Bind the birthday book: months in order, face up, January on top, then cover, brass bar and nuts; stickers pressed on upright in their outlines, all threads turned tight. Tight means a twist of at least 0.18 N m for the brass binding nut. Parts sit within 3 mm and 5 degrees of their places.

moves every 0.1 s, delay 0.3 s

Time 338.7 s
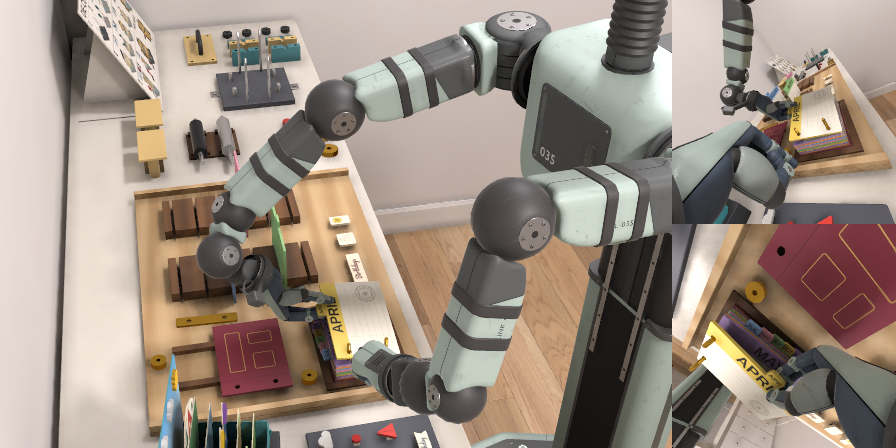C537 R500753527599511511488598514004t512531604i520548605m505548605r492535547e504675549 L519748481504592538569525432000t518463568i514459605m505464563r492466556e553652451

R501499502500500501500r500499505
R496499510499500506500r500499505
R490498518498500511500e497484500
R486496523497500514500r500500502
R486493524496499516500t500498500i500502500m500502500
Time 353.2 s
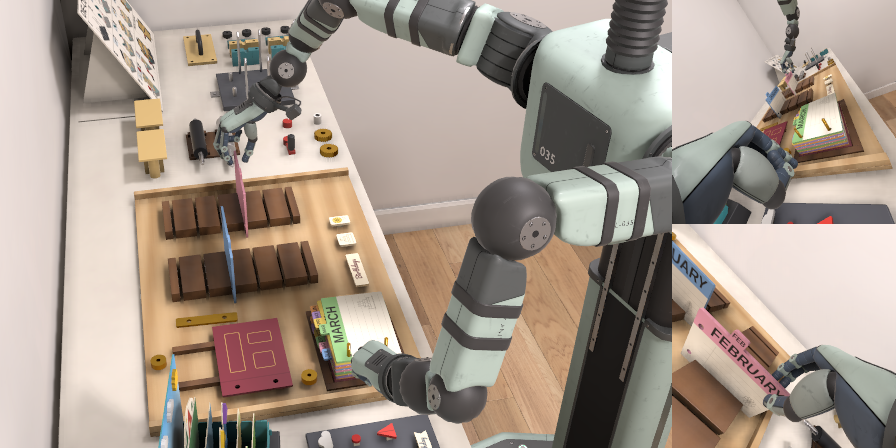C537 R455746624495599487403492479014t513526605i520552606m505554605r492534555e508652605 L519748482504593538569525432000t518463568i514459605m505464563r492466556e553652450

Rt500505500i500493499m500495500
Rt500505500m500495500
Rt500500499i499498499m500495500
Rt500506498i499496499m500499499
Rt501511496i498494498m500498498r500500499
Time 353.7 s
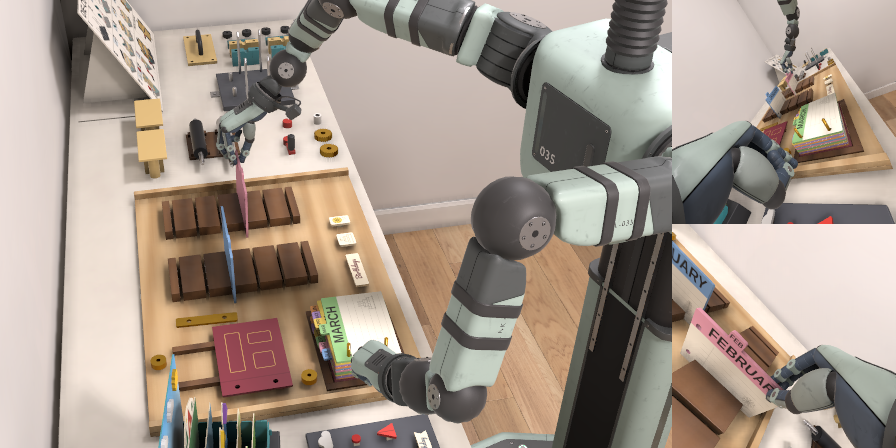C537 R455746624495599487403492479001t513531605i521545606m505546605r492534555e508652605 L519748482504593538569525431000t518463568i514459605m505464563r492466556e553652450

Rt502516494i498492497m499497497r500500497
Rt502515495
R502497499t501514495m499496498
R502488500r500500498
R501476500i497491497r500500498
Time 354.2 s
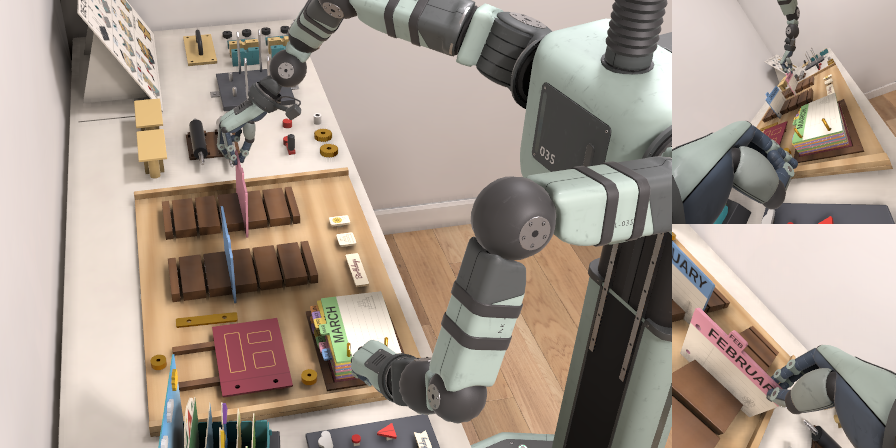C537 R455746624495599487403492479000t513533605i521545606m505545605r492534552e508652605 L519748482504593538569525431000t518463568i514459605m505464563r492466556e553652450

R501464499
R502454499t501513496r500500498
R502448497
R503448494501500498500
R509458481502500492500t503513495i498493497m500494497r500501498
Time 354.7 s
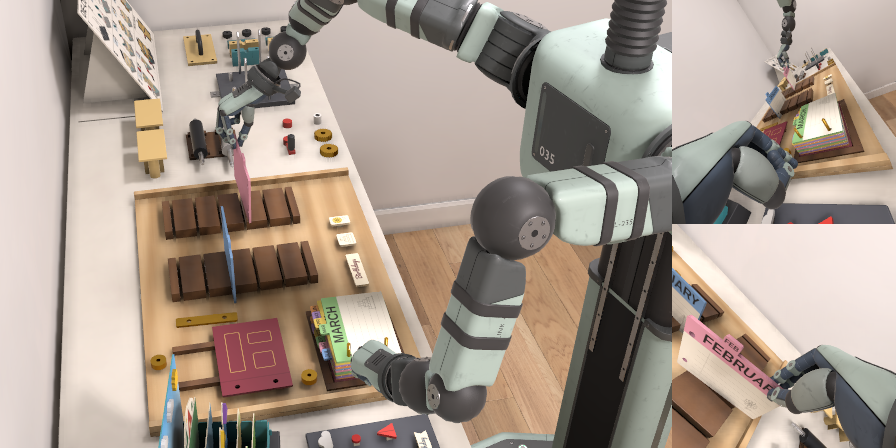C537 R455732624494599487403492479000t512533605i520544606m505546605r492534550e509641602 L519748482504593538569525431000t518463568i514459605m505464563r492466556e553652450

R515472468503501486500e497475453
R517487460504501483500
R518499457505501482500
R519504457505501482500r500501499
R520505457504501482500
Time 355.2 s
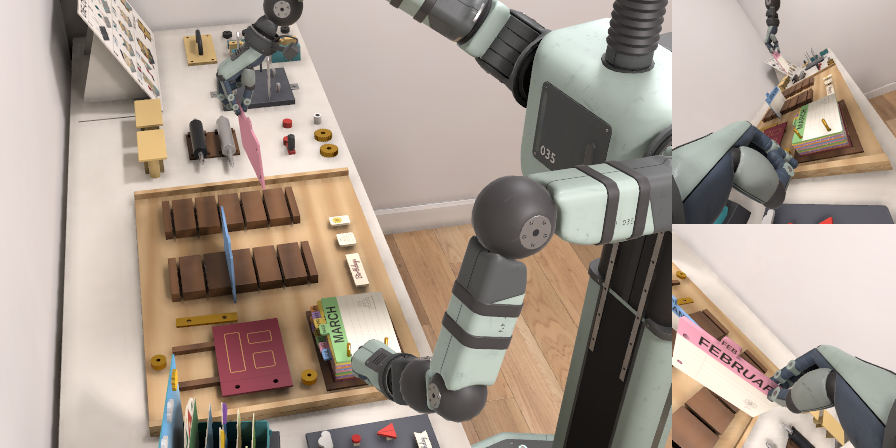C537 R462713610515599493403513480000t512533605i520544606m505546605r492535548e509625582 L519748481504592538569525432000t518463568i514459605m505464563r492466556e553652450

R520506458504500482500
R519506457504500482500
R519506457505501482500
R519505456505501482500e505509465
R520505458504501482500e505510471
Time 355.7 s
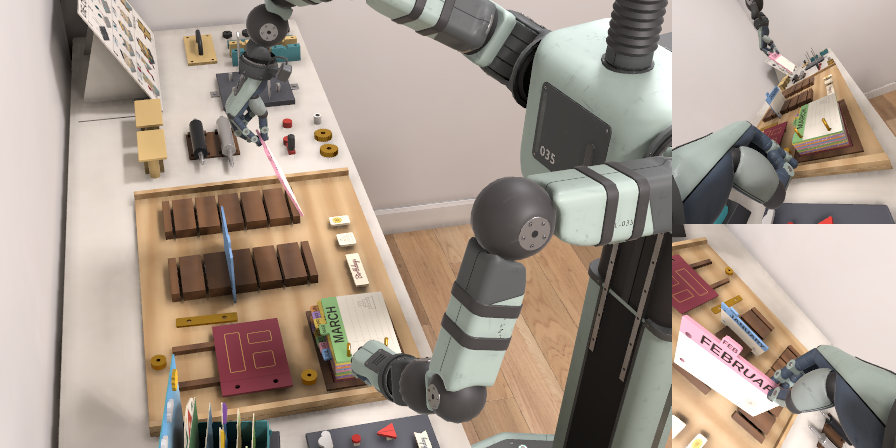C537 R472716589544590500412544483000t512533605i520544606m505546605r492536547e511625558 L519748482504593538569525431000t518463568i514459605m505464563r492466556e553652451

R520506457504501482500
R520507458504501483500
R520506458504501482500
R519506458504501482500
R519508458504501482500
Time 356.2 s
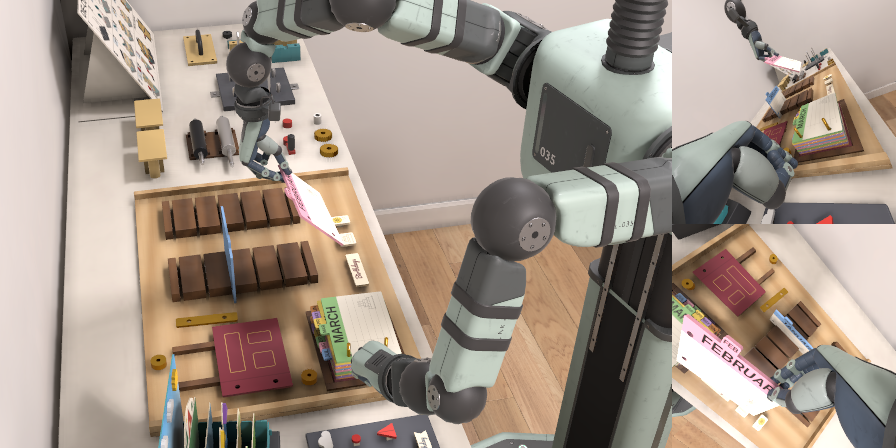C537 R485719564574567507434574491000t512533605i520544606m505546605r492536547e514629542 L519748481504593538569525432000t518463568i514459605m505464563r492466556e553652451

R519511460504501482500
R518514462504501482500
R516521467504501482500
R514527473504501483500
R511533479503501484500
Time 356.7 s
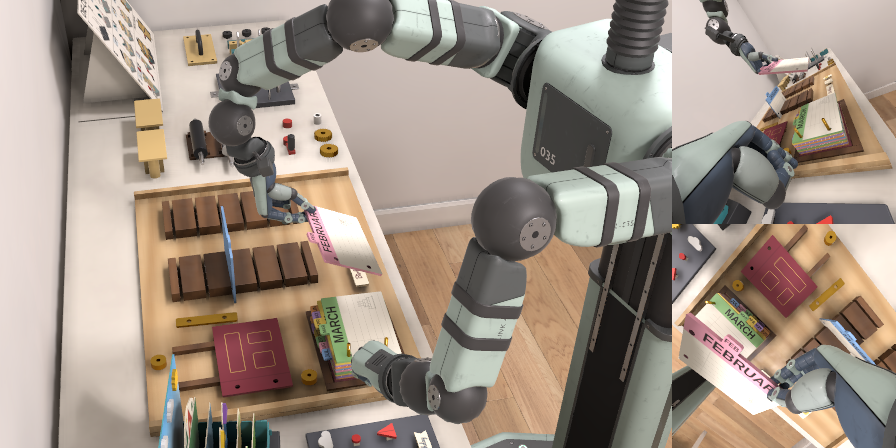C537 R494724544591540510460592498000t512533605i520544606m505546605r492536547e511636542 L520748481504592538569525432000t518463568i514459605m505464563r492466556e553652451

R508536485502502485500
R505534491502502488500
R503528495502501491500
R503515497501501495500
hold
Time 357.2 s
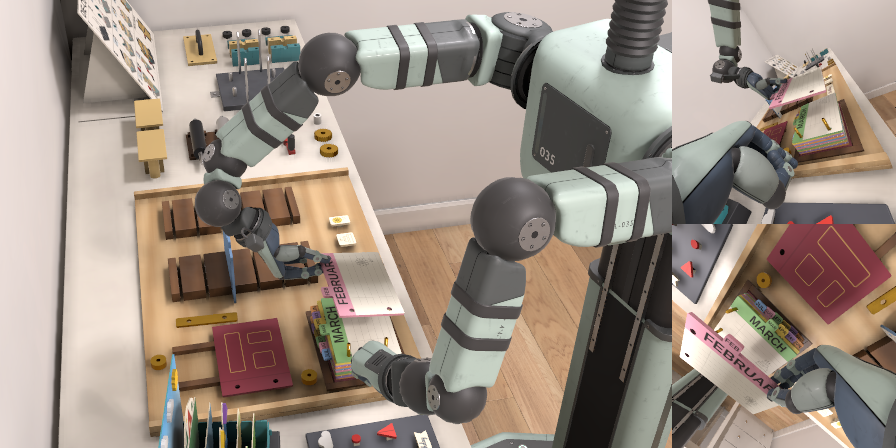C537 R498740533599511510488599505000t512533605i520544606m505545605r492536547e501663554 L519748481504593538569525432000t518463568i514459605m505464563r492466556e553652451

R503499499
hold
hold
hold
R501504500504500499500
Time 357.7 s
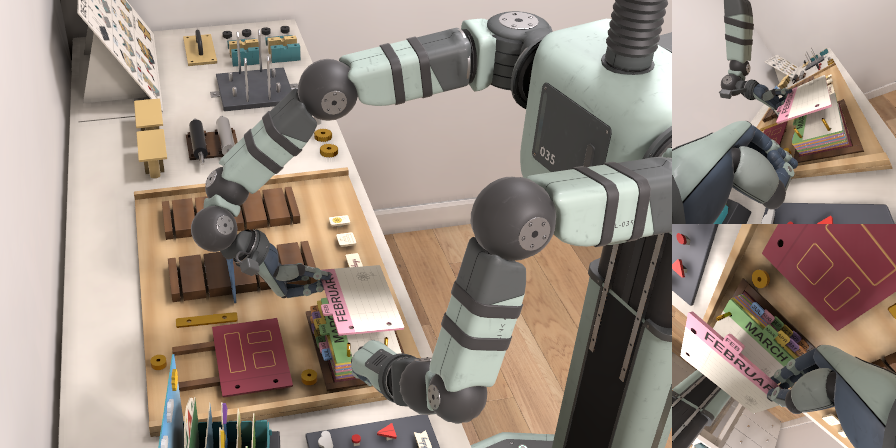C537 R499744532599507510493600506000t512533605i520544606m505545605r492536547e501670556 L520748481504593538569525431000t518463568i514459605m505464563r492466556e553652451

R500509500508501499500i498492497m500495498
R501511500507501499500
R502510500503501500500
R503510500503501501500
R504510501504501502500
R503506501
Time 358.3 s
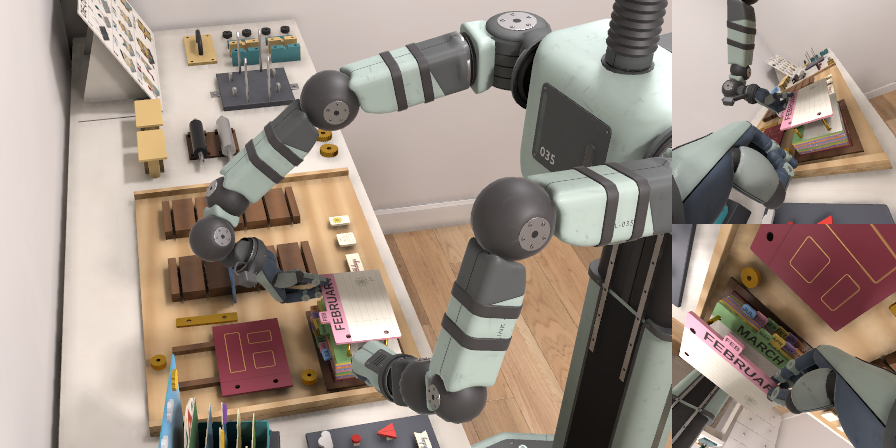C537 R498748532599504509494599514000t512533605i521544606m505546605r492536547e503676555 L519748481504592538569525432000t518463568i514459605m505464563r492466556e553652451

R503501500501500501500
R502499500e501505500
Re501505501
hold
R502497500
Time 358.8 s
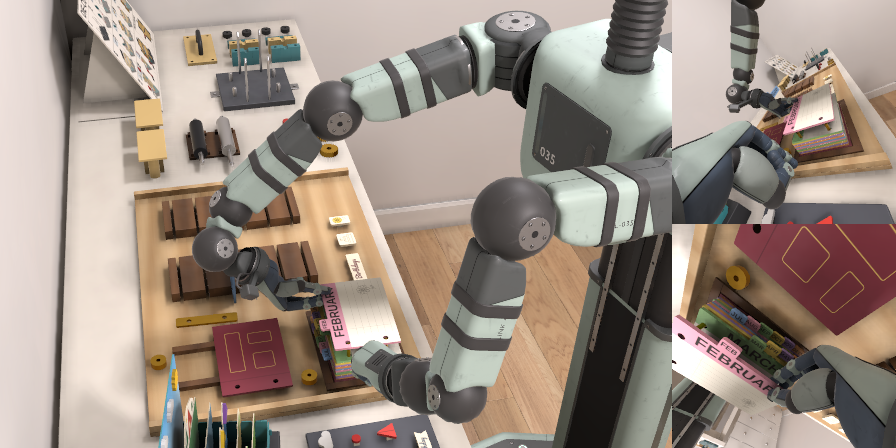C537 R499752532599506508492598519000t512533605i520543606m505546605r492536547e503678554 L519748481504593538569525432000t518463568i514459605m505464563r492466556e553652451

R501492500498500499500
R501487500497499499500
R501485501497499499500
R501485500
R502490500499500499500
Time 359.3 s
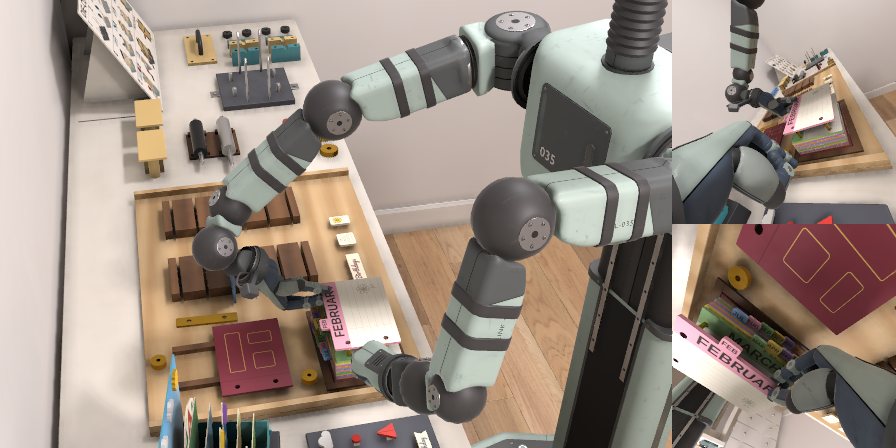C537 R498750532600505508493598517000t512533605i521544606m505546605r492536547e503676555 L519748481504592538569525432000t518463568i514459605m505464563r492466556e553652451

hold
hold
hold
R501503500503498502500
R501506500505496504500
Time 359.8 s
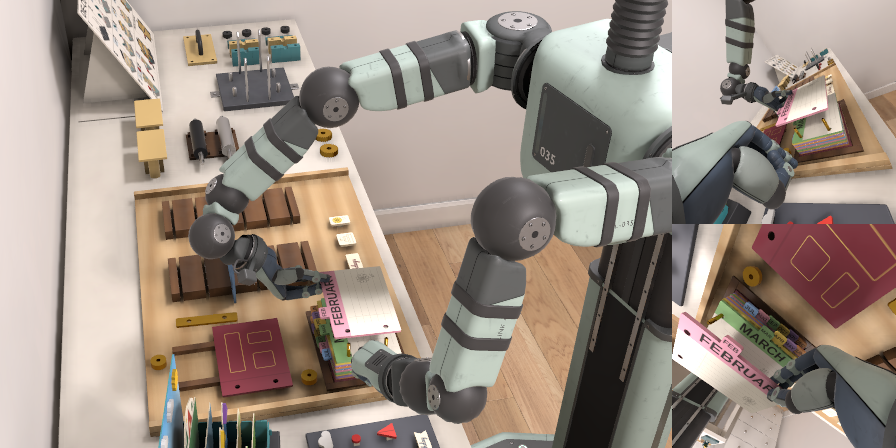C537 R498745532600504509495599514000t512533605i521544606m505546605r492536547e502673555 L519748481504592538569525432000t518463568i514459605m505464563r492466556e553652451

R502504500504497503500
hold
hold
hold
hold
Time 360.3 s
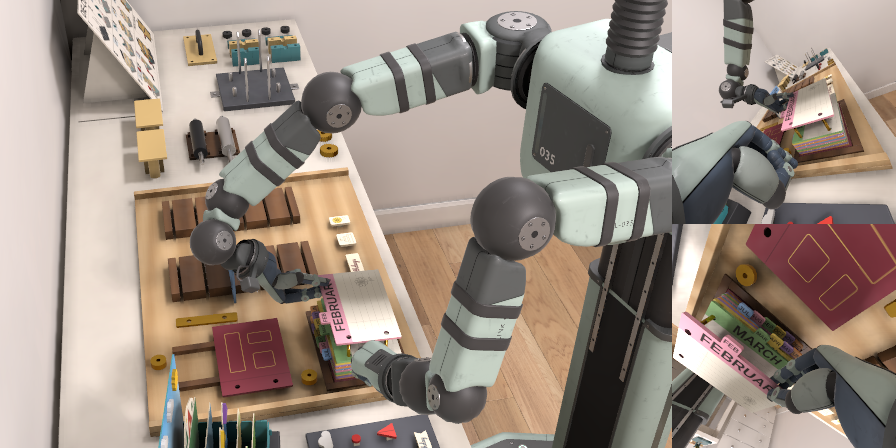C537 R498748532599507513490598519000t512533605i521544606m505546605r492536547e503674552 L519748481504592538569525432000t518463568i514459605m505464563r492466556e553652451

R502503500501500500500
R503507500502501500500
R504509500503501501500
R504509501504501502500
R503506501
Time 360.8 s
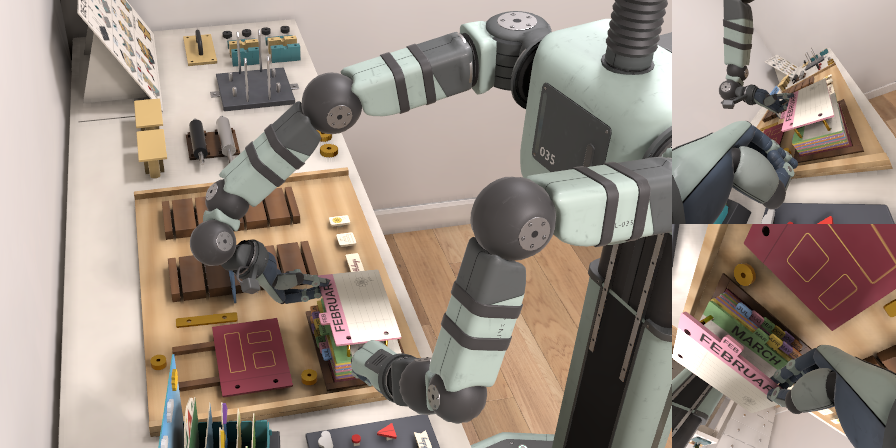C537 R498749532599507513491597520000t512533605i521544606m505546605r492536547e503676552 L519748481504593538569525432000t518463568i514459605m505464563r492466556e553652451

hold
hold
Rt504513495
Rt503510497i498494498m500495498
Rt501503499i499498499m500498499
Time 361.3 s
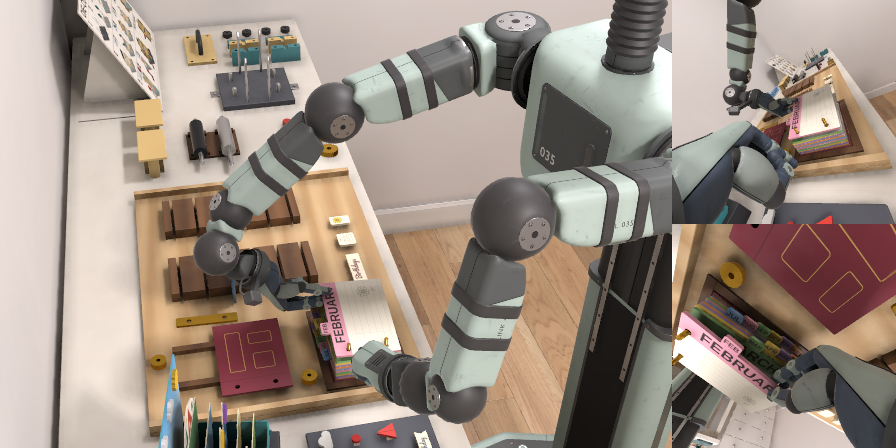C537 R499752532599508512489596524000t512533605i521544606m505546605r492536547e504677551 L519748481504592538569525432000t518463568i514459605m505464563r492466556e553652451

Rt499500500i500500499m500501500
Rt499500500i500501500
Rt500499500m500502500
Ri500501500
Rt500497500i500503500m500503500
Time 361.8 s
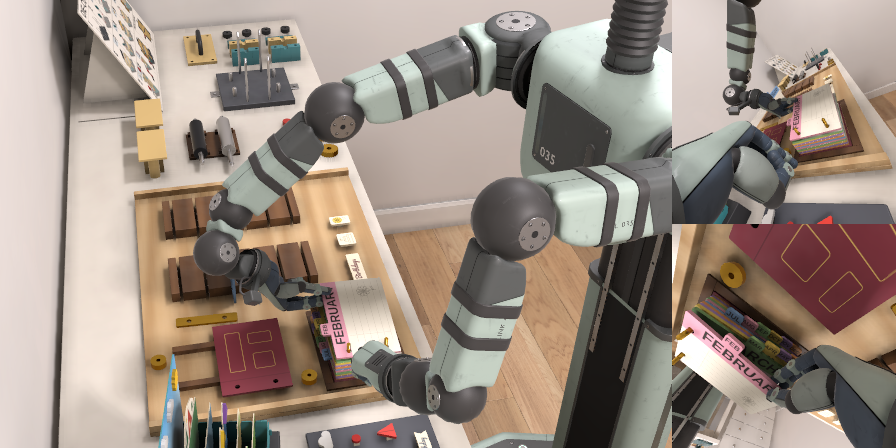C537 R499752532599508512489596524002t512531605i521545606m505546605r492536547e504677551 L519748481504592538569525432000t518463568i514459605m505464563r492466556e553652451

Rt500495500i500508500m500506500r500499502
Ri499507500r500499504
Rt501498500r500499504
Ri499501500m500501500r500499505
Rr500499505
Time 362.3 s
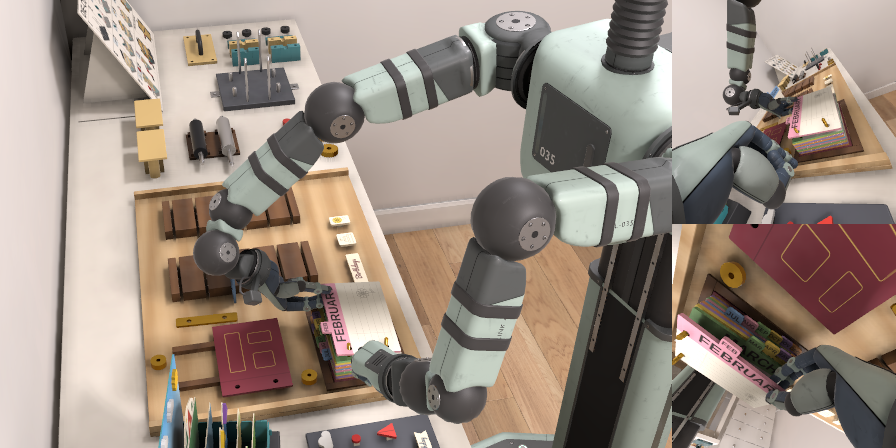C537 R499752532599508512489596524010t512528605i521550606m506551605r492535548e504677551 L519748481504592538569525432000t518463568i514459605m505464563r492466556e553652451

R502499502500500501500e500503502
R498499507499500507500e499493499
R493498514497500513500t500499500r500500501
R491495517496500516500t500497500i500502500m500503500
R492491516496499516500
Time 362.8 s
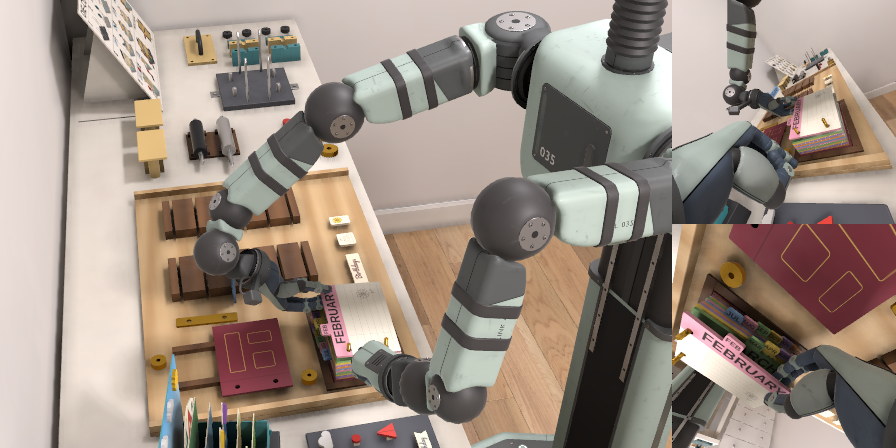C537 R498753534599512511485596524014t513527605i520552606m506553605r492534555e503676551 L519748481504592538569525432000t518463568i514459605m505464563r492466556e553652451

R495478510496498517500m500501500
R499466504496498517500
R500460502496497517500
R499460503496497517500
R495466507495497517500
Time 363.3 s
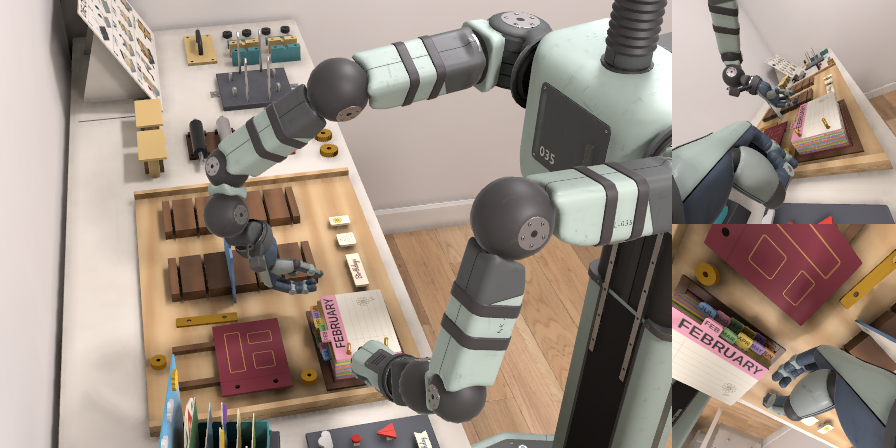C537 R493747540591539511459590517018t513524605i520554606m506556605r492534555e510655535 L519748482504593538569525431000t518463568i514459605m505464563r492466556e553652451

R491474512495497516500e518474490
R486482516495497516500e510475501
R482489520495497516500e504477508
R480494522495496516500e498481514
R479496523494496516500e494483518
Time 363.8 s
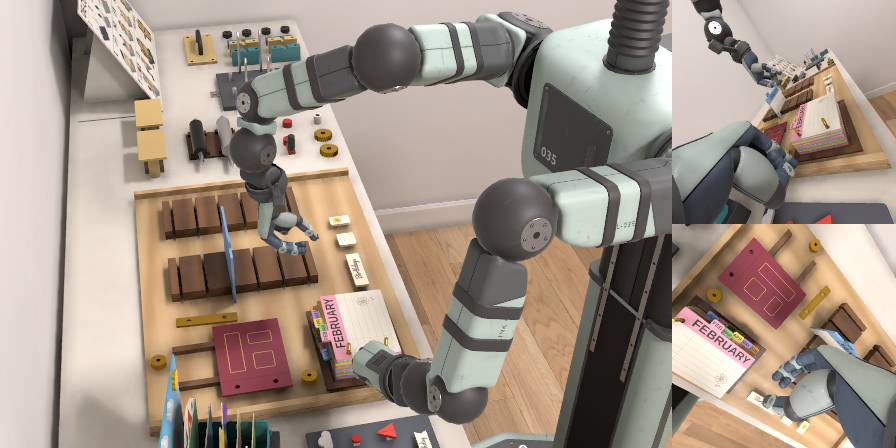C537 R490730543574567510432573506018t513524605i520554606m506555605r492534555e522637525 L520748481504592538569525432000t518463568i514459605m505464563r492466556e553652451

R478496523494497517500e492489518
R478497523494497517500
R479497523494497516500
R479497523495497516500
R478497524495497516500
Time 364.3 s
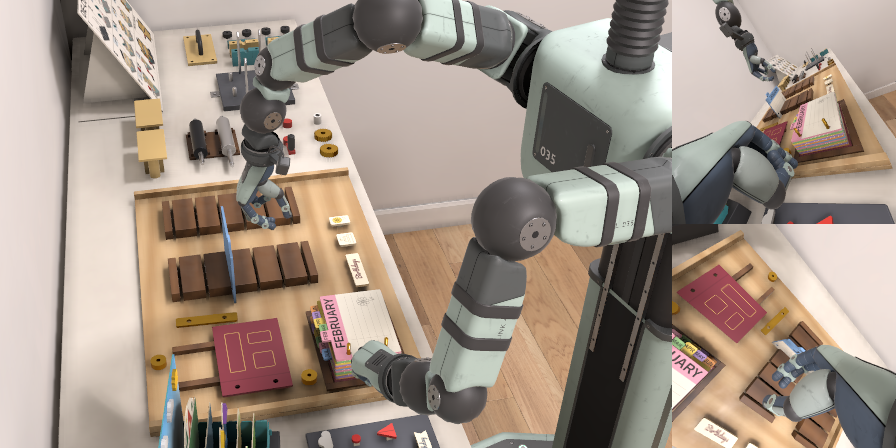C537 R477728555549587506413549494018t513524605i520554606m506555605r492534555e520629533 L520748481504592538569525432000t518463568i514459605m505464563r492466556e553652451

R479498523494496516500
R479498523494496517500
R480500523494497516500
R482508522494497515500
R485516520494497514500
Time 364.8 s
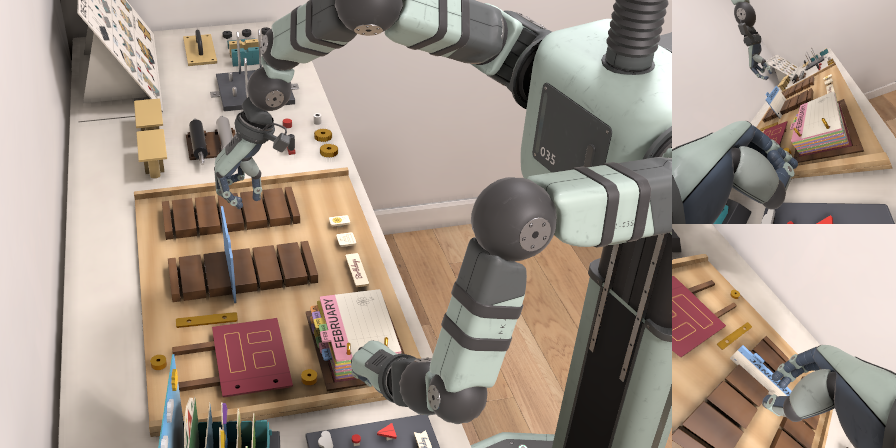C537 R463727567521598498403520484018t513524605i520554606m506555605r492534555e513628546 L519748481504592538569525432000t518463568i514459605m505464563r492466556e553652451

R491520515496498511500e484524523
R497520509497499508500e488523514
R501512503
R502503500
hold
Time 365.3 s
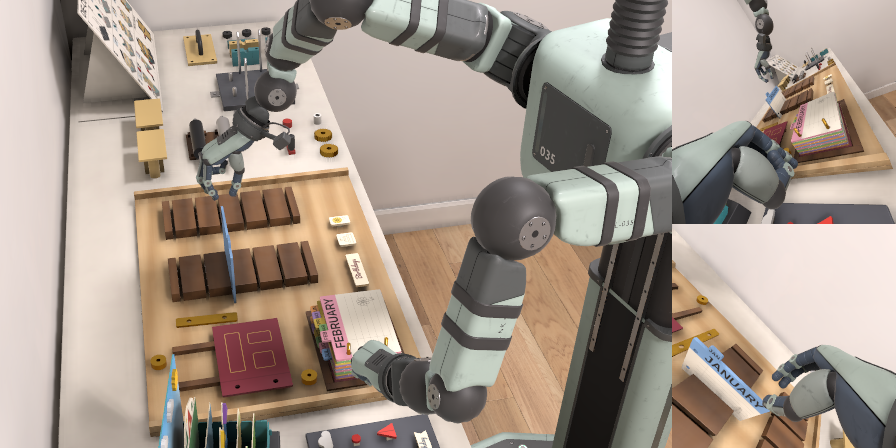C537 R454736577495599488402493479018t513524605i520554606m506555605r492534555e504638560 L519748482504593538569525431000t518463568i514459605m505464563r492466556e553652451

hold
hold
hold
hold
R501499499
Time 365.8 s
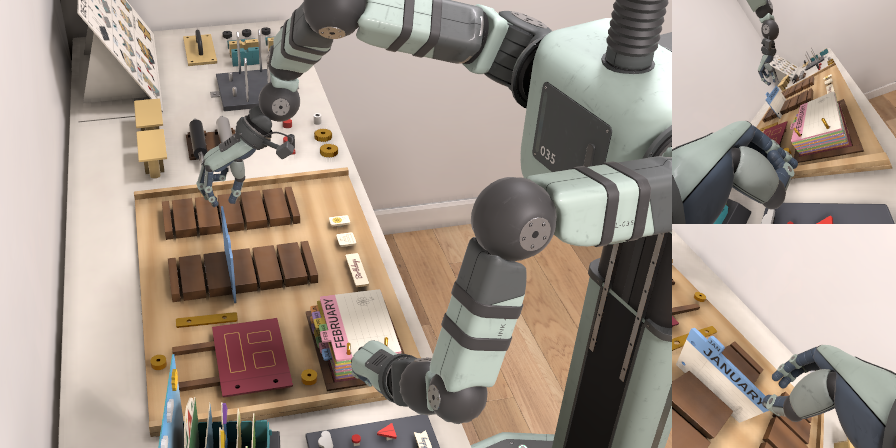C537 R454737577495599487403492479018t513524605i520554606m506555605r492534555e504639561 L519748482504593538569525432000t518463568i514459605m505464563r492466556e553652451

hold
R501499499
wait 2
R502508500
R502516500501500501500
R502520500
R501518500
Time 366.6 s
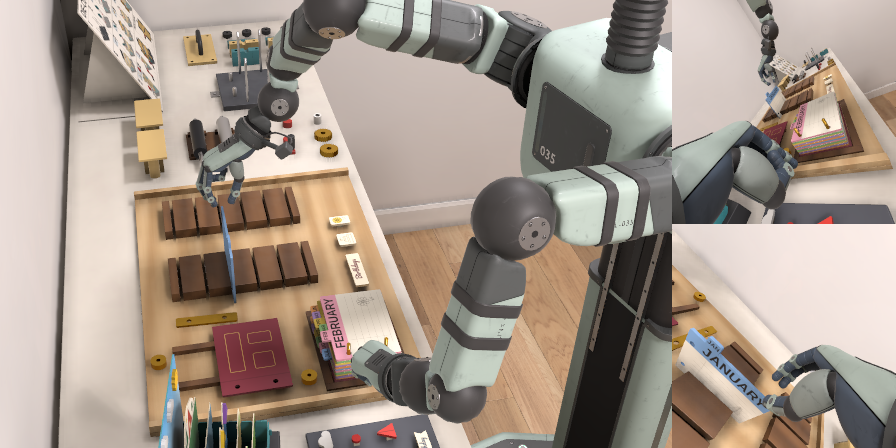C537 R454739577495599488403492479018t513524605i520554606m506555605r492534555e503640561 L519748482504593538569525431000t518463568i514459605m505464563r492466556e553652451

R502511500
hold
hold
Rt500504500i500496500m500498500
Rt500507500i500493500m500495500
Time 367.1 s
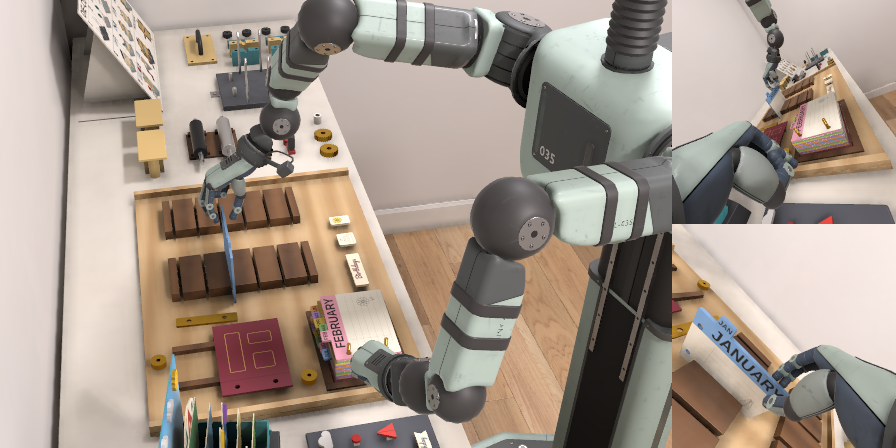C537 R454746578494599488403492479018t513524605i520554606m506555605r492534555e502646562 L519748482504593538569525431000t518463568i514459605m505464563r492466556e553652451

Ri500493500m500495500
Rt500507499i500492499m500495500
R501499500t500506499i500493499m500495500
Rt500506500m500495500
Rt500500499i500499500m500494500
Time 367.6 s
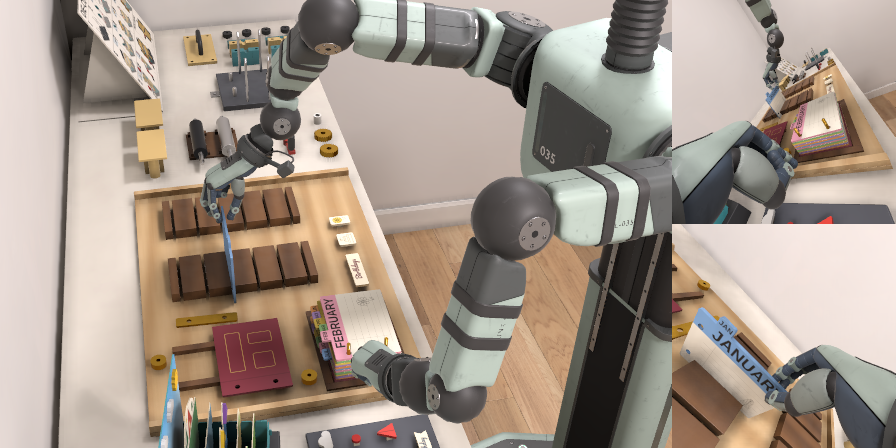C537 R454746578494599488403492479004t513531605i520546606m506549605r492534555e502646562 L519748482504593538569525432000t518463568i514459605m505464563r492466556e553652451

Rt500502499i499497499m500498499
Rt500507497i499495498m500498498
Rt501513496i499493498m499497498r500500498
R501497499t501515495i498493497m499496498
R502488499r500500497
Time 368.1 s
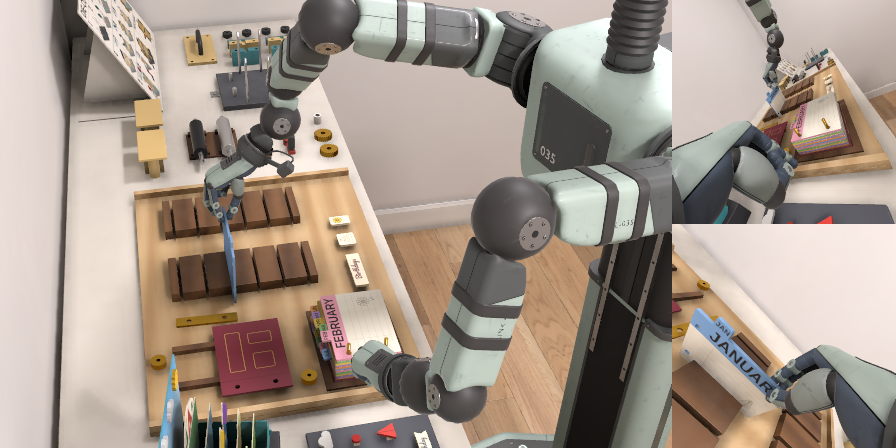C537 R454746578494599488403492479001t513531605i520544606m506545605r492534555e502646562 L519748482504593538569525432000t518463568i514459605m505464563r492466556e553652451

R502477500i498492497
R502465500t502512496r500500498
R502456500r500500498
R502450499500500499500
R504449496501500497500t502513495r500500498e519467487
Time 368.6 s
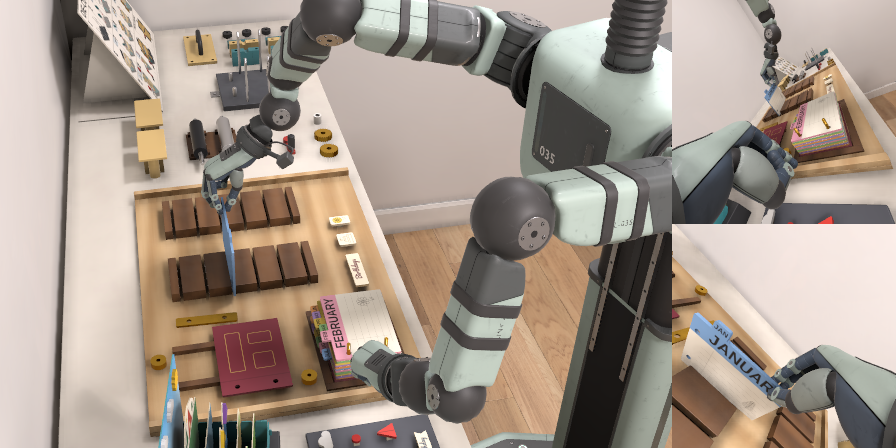C537 R454737578494599488403492479000t512533604i521544606m505546605r492534552e504639561 L519748482504593538569525431000t518463568i514459605m505464563r492466556e553652451

R510458490502500491500e520473478
R516471484503501486500r500500498
R518485480504501483500
R519496479504501482500
R520503480504501482500r500501499
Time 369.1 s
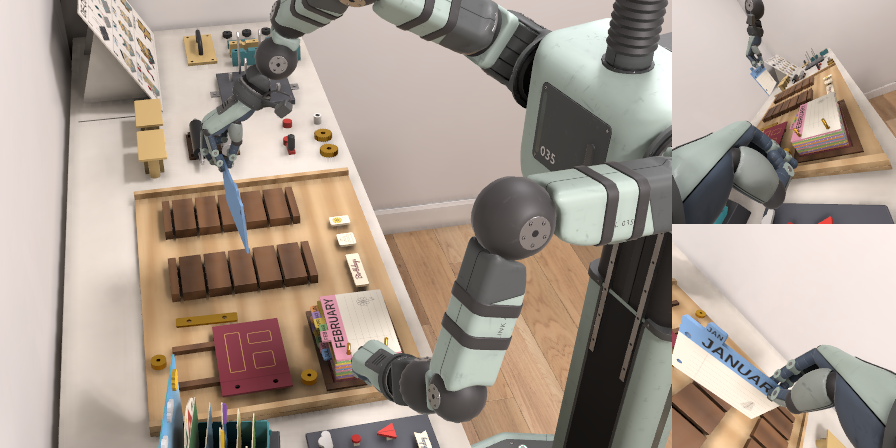C537 R458715574506599491402504479000t512533604i521544606m505546605r492534549e514622552 L519748482504593538569525431000t518463568i514459605m505464563r492466556e553652451

R520505481505501482500
R520506480505501482500
R519506480504501483500
R520506480504501483500i497492497r500501499
R520506479504501482500
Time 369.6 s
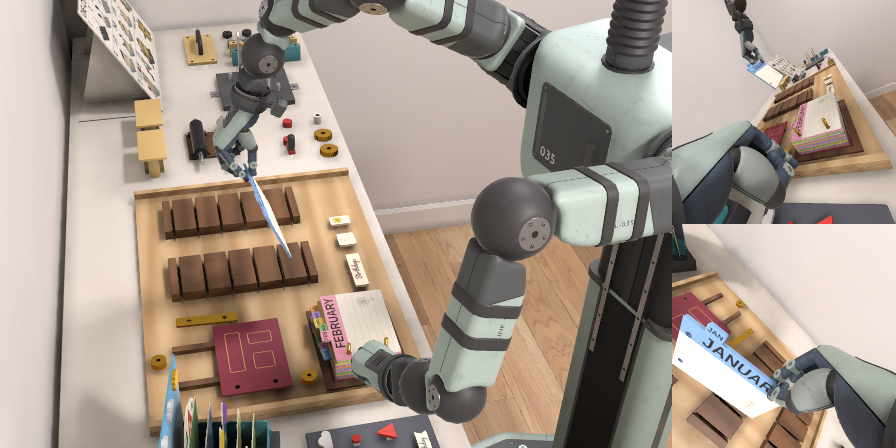C537 R470716562542591500410541484000t512533604i521544606m505546605r492535548e518622542 L519748482504593538569525431000t518463568i514459605m505464563r492466556e553652451

R520506480504501482500
R520506481504501482500
R520506480504501482500
R520507480504501482500
R520508481503501482500
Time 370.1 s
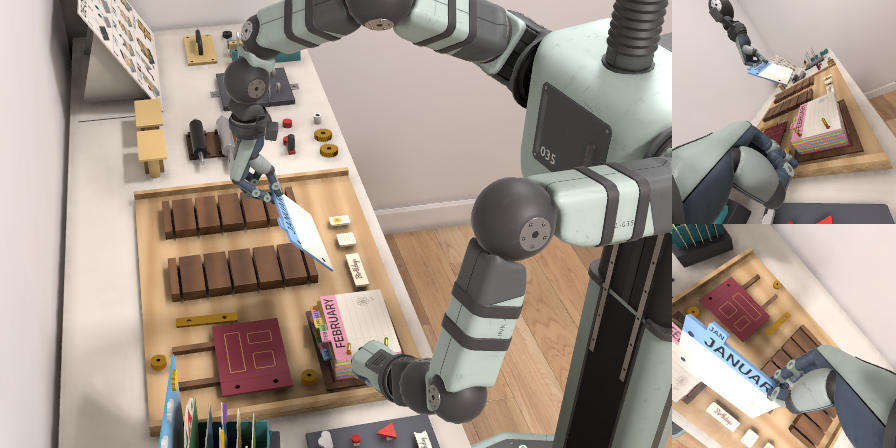C537 R482719551570572506429570490000t512533604i520544606m505546605r492536547e518626538 L519748481504593538569525432000t518463568i514459605m505464563r492466556e553652451

R519509481503501483500
R519513482504501483500
R518516482504501482500
R516521483504501482500
R515525485503501483500
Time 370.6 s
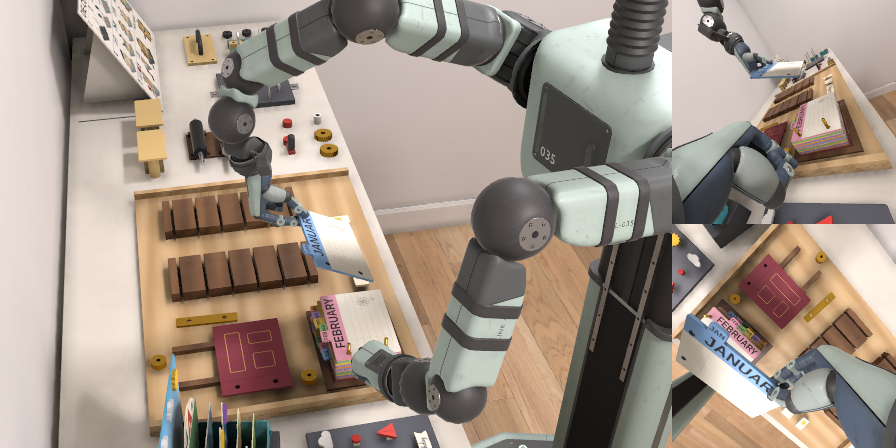C537 R491723542588547509453588496000t512533604i520544606m505546605r492536547e512633541 L519748481504593538569525432000t518463568i514459605m505464563r492466556e553652451

R513531487503501483500
R509535489503501484500
R506533492502501487500
R504527495502501491500
R503515497501501495500
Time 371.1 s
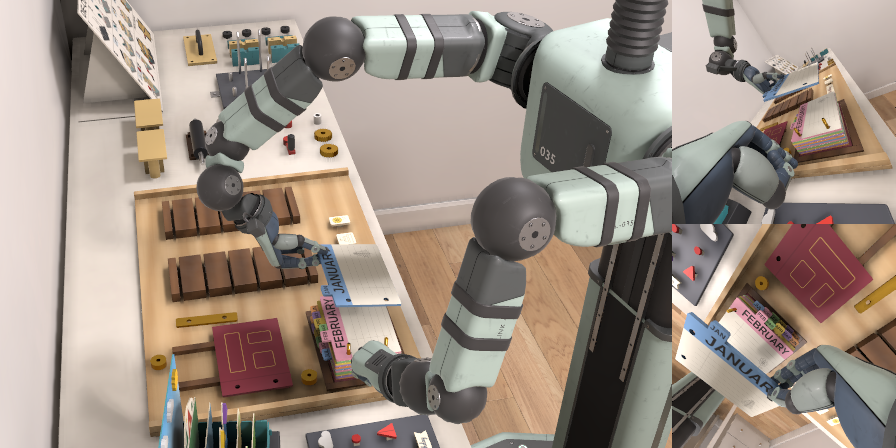C537 R498737534598516510484599503000t512533604i520544606m505546605r492536547e502657552 L519748481504593538569525432000t518463568i514459605m505464563r492466556e553652451

hold
hold
hold
R502499500
hold
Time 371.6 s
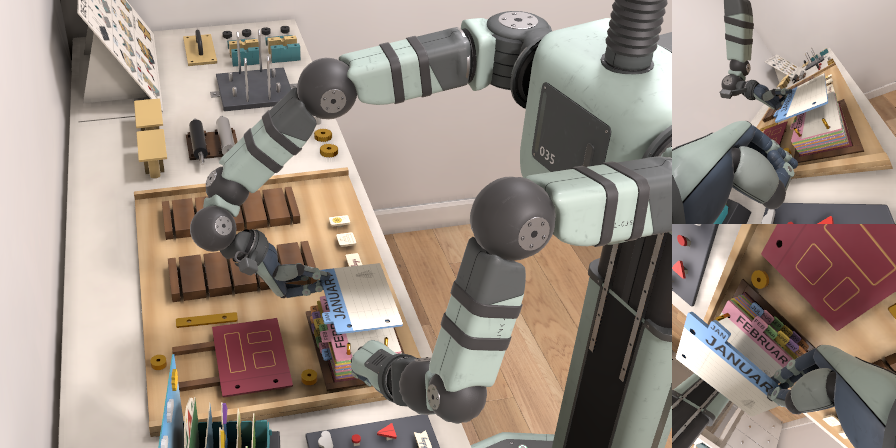C537 R499744532599506509493600505000t512533604i520544606m505546605r492536547e501670556 L520748481504593538569525431000t518463568i514459605m505464563r492466556e553652451

hold
R503499501
hold
hold
hold
R501504499505500503500
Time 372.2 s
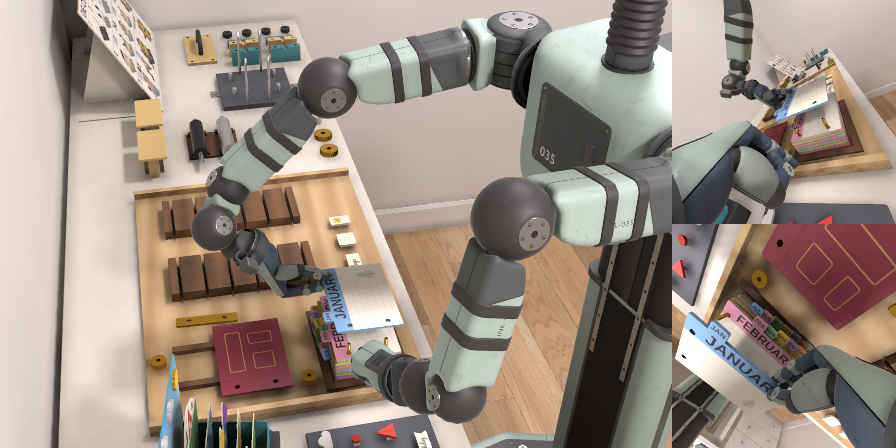C537 R499744533599506509493600505000t512533604i520544606m505546605r492536547e501669556 L519748481504592538569525432000t518463568i514459605m505464563r492466556e553652451

R500509498509500505500t502512496i497491496r500501500e504509487
R501510498507499504500e504513491
R502509499504500502500
R503509501504501502500
R504508501505501502500
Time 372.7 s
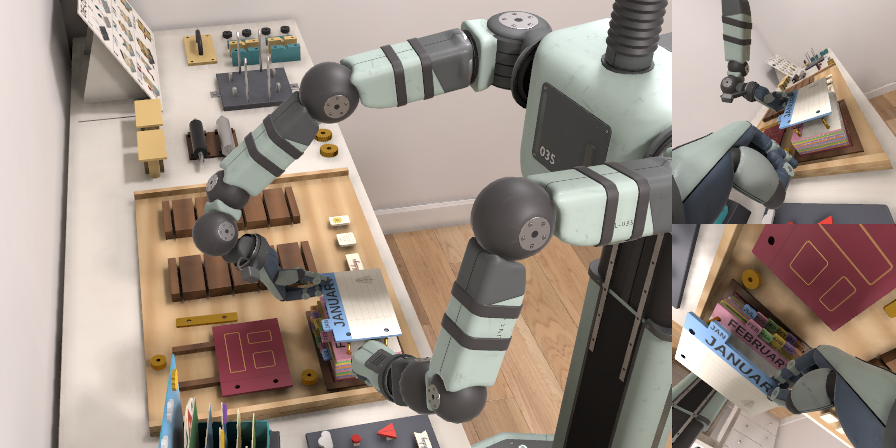C537 R498748532599511510488598514000t512533605i519544606m505545605r492536547e502671553 L519748481504592538569525432000t518463568i514459605m505464563r492466556e553652451

R503504500
R502501500501500501500
hold
hold
Rt502510497i499494498m500497499
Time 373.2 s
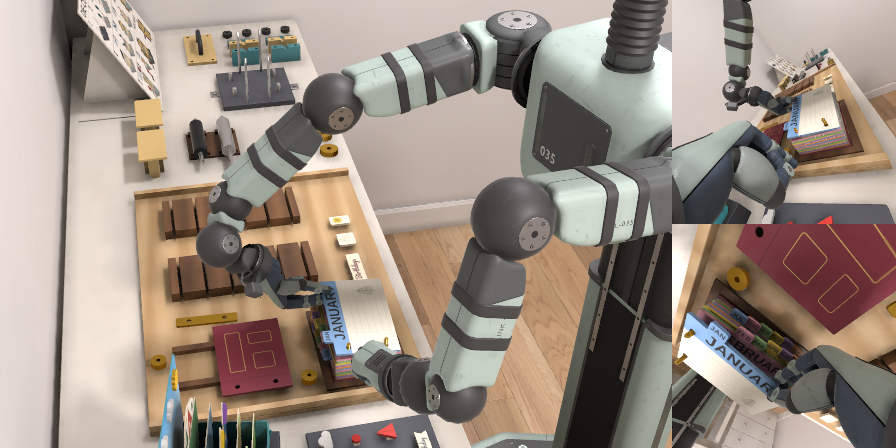C537 R499752532599512510486597520000t512532605i519544606m505545605r492537547e503674551 L519748481504592538569525432000t518463568i514459605m505464563r492466556e553652451

Rt501503499i500498499m500499499
Rt500499500i500501500m500501500
hold
Rt500499500m500501500
Rt500499500i500501500m500501500
Rt500497500i500503500m500503500
